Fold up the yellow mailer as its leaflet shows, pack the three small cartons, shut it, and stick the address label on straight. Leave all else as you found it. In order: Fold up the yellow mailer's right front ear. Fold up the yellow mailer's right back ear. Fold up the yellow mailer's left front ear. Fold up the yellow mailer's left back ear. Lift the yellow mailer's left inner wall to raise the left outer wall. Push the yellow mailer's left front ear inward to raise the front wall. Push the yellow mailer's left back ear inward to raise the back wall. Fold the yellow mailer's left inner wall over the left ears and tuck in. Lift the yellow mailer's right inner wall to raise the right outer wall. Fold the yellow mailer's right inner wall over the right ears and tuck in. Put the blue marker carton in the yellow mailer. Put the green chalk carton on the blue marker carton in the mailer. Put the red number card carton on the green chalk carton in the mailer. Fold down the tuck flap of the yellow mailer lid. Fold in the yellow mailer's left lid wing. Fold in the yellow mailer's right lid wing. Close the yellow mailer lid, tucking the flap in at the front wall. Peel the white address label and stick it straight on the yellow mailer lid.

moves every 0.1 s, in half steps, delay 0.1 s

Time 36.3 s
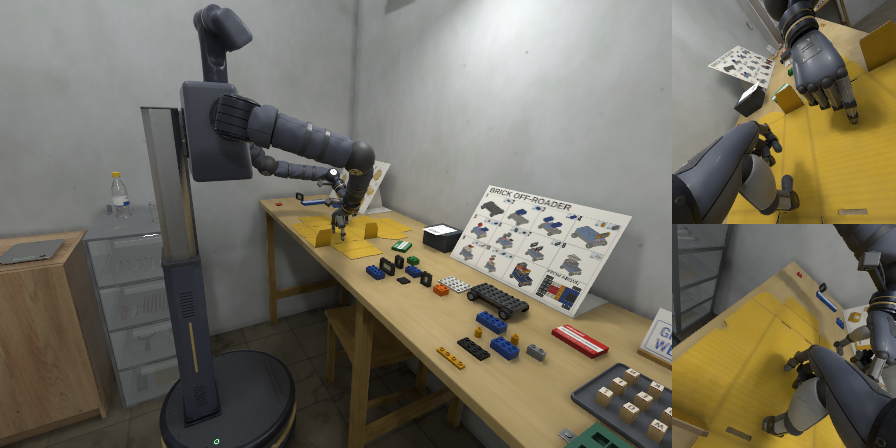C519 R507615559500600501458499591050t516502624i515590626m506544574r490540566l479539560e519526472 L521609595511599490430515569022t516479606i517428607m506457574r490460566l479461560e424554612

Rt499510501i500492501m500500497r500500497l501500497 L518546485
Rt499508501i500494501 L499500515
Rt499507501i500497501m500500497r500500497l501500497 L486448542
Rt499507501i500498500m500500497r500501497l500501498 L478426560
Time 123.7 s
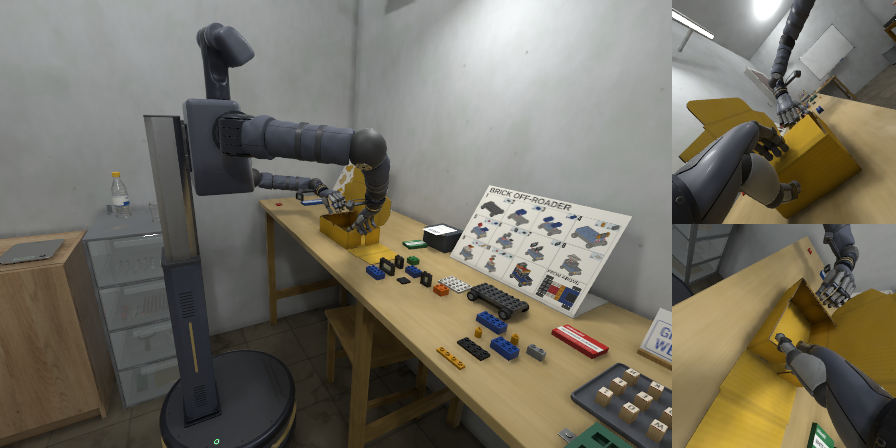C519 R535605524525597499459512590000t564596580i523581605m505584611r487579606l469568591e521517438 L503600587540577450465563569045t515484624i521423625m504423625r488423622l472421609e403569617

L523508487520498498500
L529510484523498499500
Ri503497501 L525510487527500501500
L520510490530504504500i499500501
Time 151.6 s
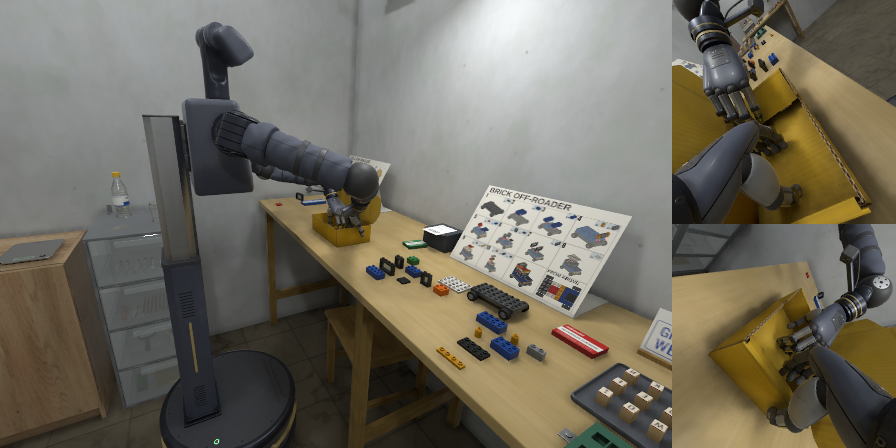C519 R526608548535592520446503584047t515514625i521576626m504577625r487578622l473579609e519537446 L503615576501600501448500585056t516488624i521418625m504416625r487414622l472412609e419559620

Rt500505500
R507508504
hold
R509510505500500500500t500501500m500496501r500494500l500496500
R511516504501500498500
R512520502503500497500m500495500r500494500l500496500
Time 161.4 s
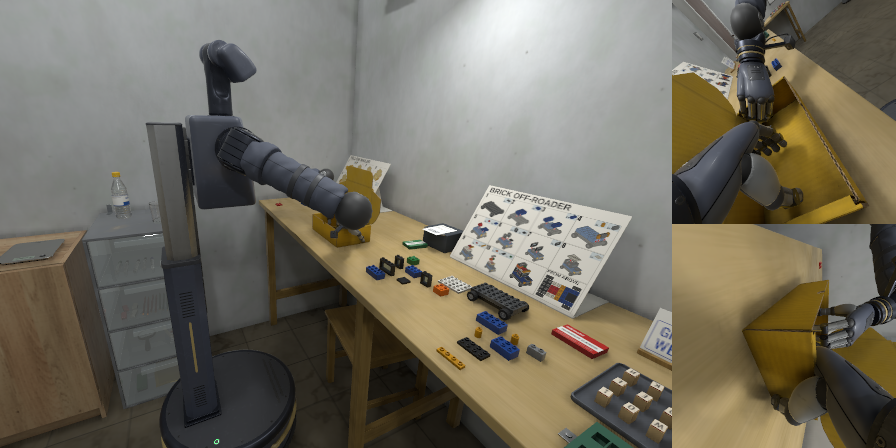C519 R529614545559574531448506585006t516531623i521552624m504552624r487550621l472551609e514554434 L502607576501600498447502585068t515494625i521411626m504412625r487410622l472409608e418563625

R492468491488500523500t500496500i501506500m500506500r500506500l500505500 L462428544498478499500i500496500l500497499
R486446491483502530500t499488500i500518500m500516500r500520501l500518500 L453454564496468499500t500502500
R480436489481502538500t499481501i500522501m500520501r500523500l499523501 L448474571496460499500
R477428488479504544500t499476501i499526501m500528501r500527500l500527501 L453488571497452501500
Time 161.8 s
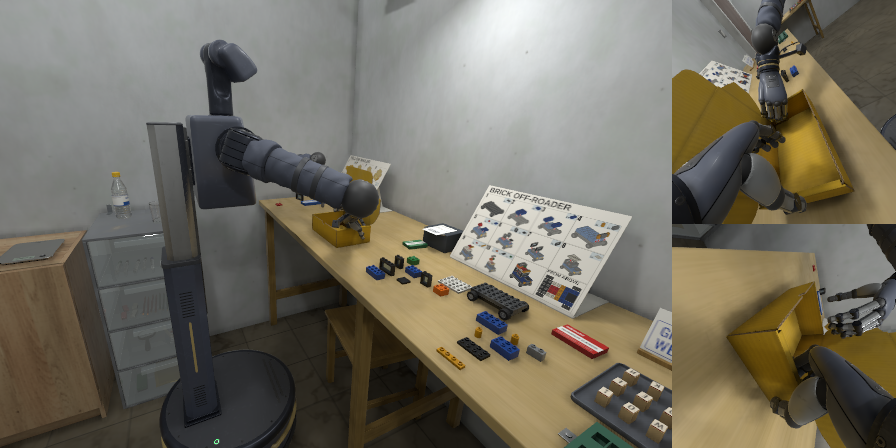C519 R528608543547585524448504585020t516525624i522561624m504560624r487560622l472559610e518544436 L495591583503600496435505575084t515503625i521404626m504404625r487403622l472403606e406556632

R480426483480510546500t500484501i499519501l500522499 L462494568499448502500
R489442469488524540500t500493500m500513500r500513500l501513498 L469498566499446502500e427464516
R498464455497538533500l501506498 L469498566499446502500
R503476446502546526500 L466496564499446502500
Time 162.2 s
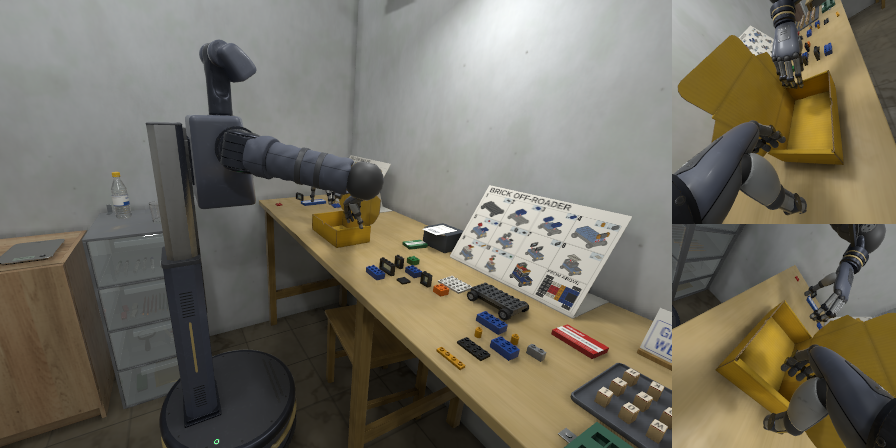C519 R522594538519598510455499589069t515504625i521588626m504588626r487587622l472589609e520534435 L486589599504600496411505546085t515503625i521404626m504403625r487403622l472403606e388549637

R504478444503550522500 L466496564499446502500
R504480444504550520500 L466498564499446502500
R507482449504546520500 L467498565499446502500
R504490470502530513500 L469498568499446502500
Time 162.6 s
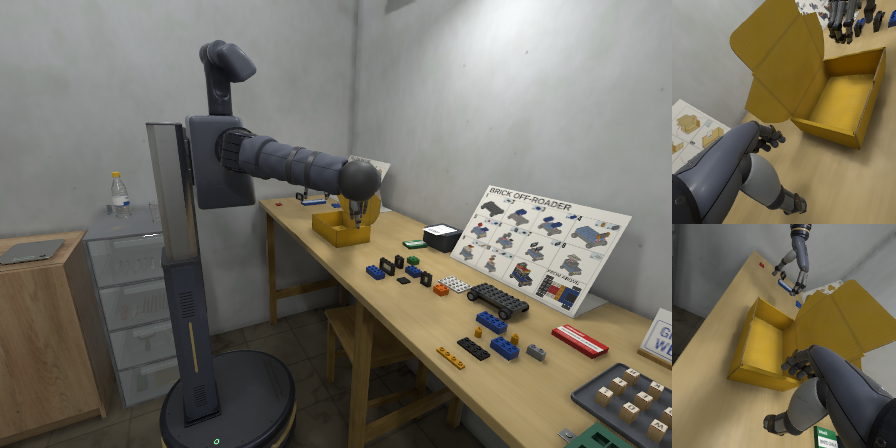C519 R523589526505600508490492599070t515504625i521589626m504589625r487590622l472591608e514532421 L479588613504600497400504507085t515503625i521404626m504403625r487403622l472403606e376542637

R501498490 L473500567499446502500
L485504571499446502500
L494508574499446502500
L498510575499446502500
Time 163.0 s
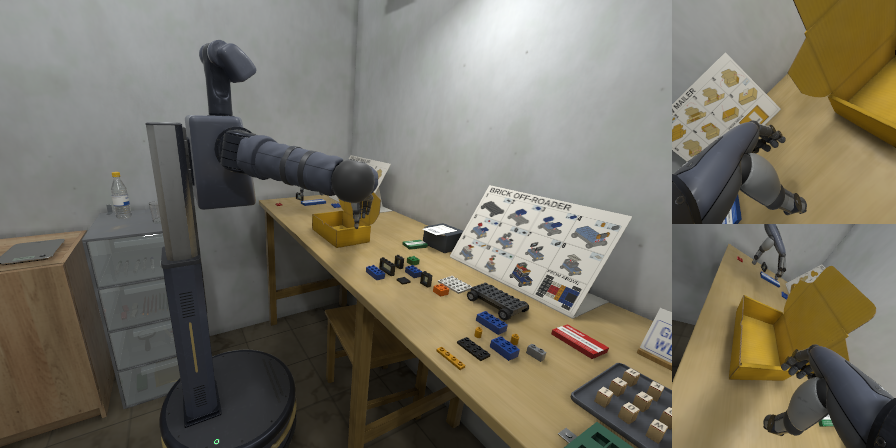C519 R523587522500600509504491600070t515504625i521589626m504589625r487590622l472591608e512531416 L473587627504600498406503467085t515503625i521404626m504403625r487403622l472403606e369538637

L498510573499446502500
L499508571501446503500
L499508571501446503500
L498508573500446500500
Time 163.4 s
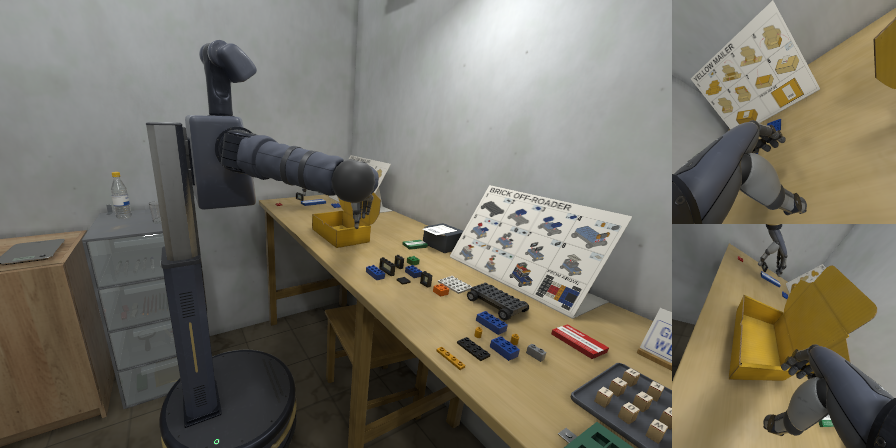C519 R523588523500600509504491600070t515504625i521589626m504589625r487590622l472591608e512531416 L473589643503600499426502433085t515503625i521404626m504403625r487403622l472403606e372541637

L498508573500446500500
L498508573501446503500
L499508571501446503500e546518501
L500508574499446502500
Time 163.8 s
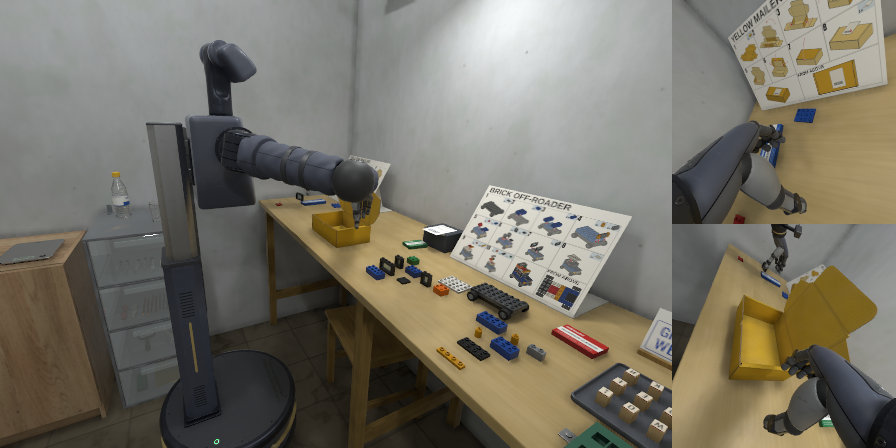C519 R523588523500600509504491600070t515504625i521589626m504589625r487590622l472591608e512531416 L472591659502600500459501409085t515503625i521404626m504403625r487403622l472403606e380546637

L500508574499446502500
L498508573499446502500
L498508573501448503500
L498508573501448503500
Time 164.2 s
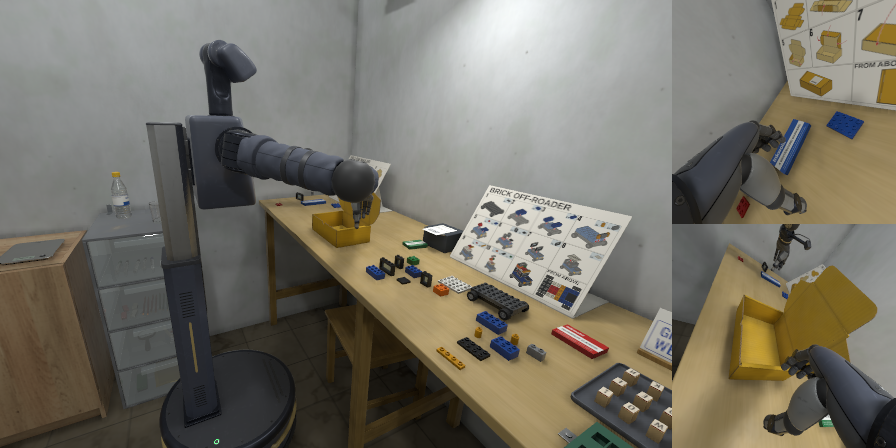C519 R523588523500600509504491600070t515504625i521589626m504589625r487590622l472591608e512531416 L472592675501600500498500400085t515503625i521404626m504403625r487403622l472403606e391550637

L498508573502446501500
L498508573500446500500
L500508570499450502500
L500504542501468503500
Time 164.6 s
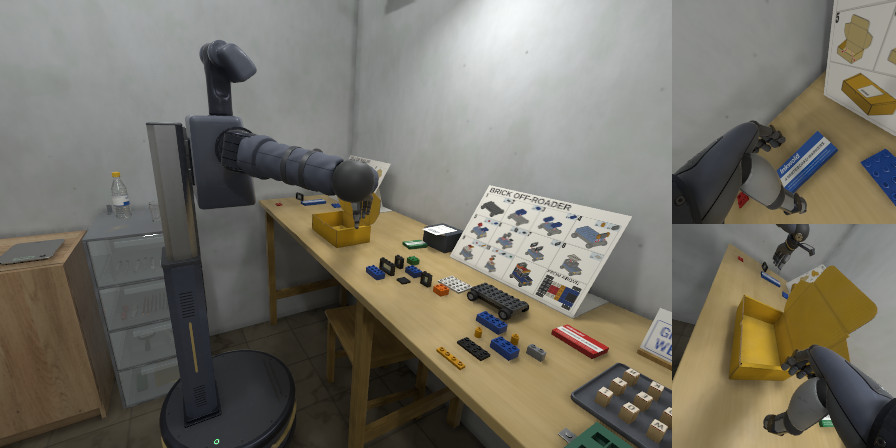C519 R523588523501600509504491600070t515504625i521589626m504589625r487590622l472591608e512531416 L472594691501600499537499407085t515503625i521404626m504403625r487403622l472403606e407551634

hold
hold
hold
hold
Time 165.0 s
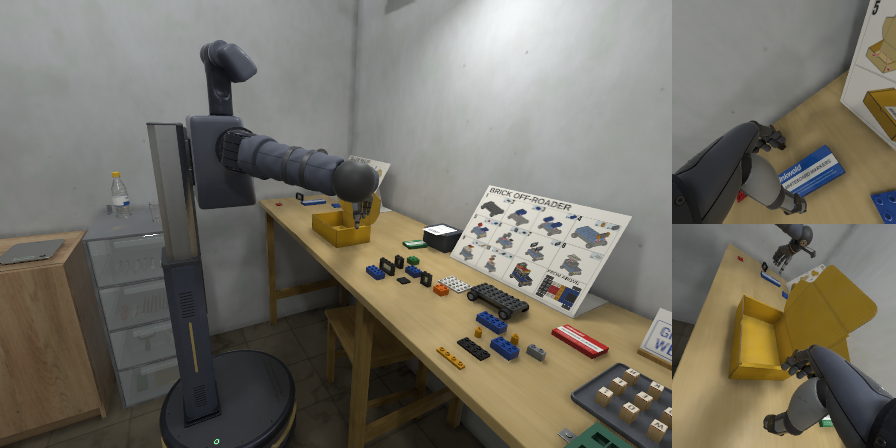C519 R523588523500600509504491600070t515504625i521589626m504589625r487590622l472591608e512531416 L472595697499600500550500414085t515503625i521404626m504403625r487403622l472403606e415549633

hold
R499500497 L500500500
R495498496 L496498499
hold
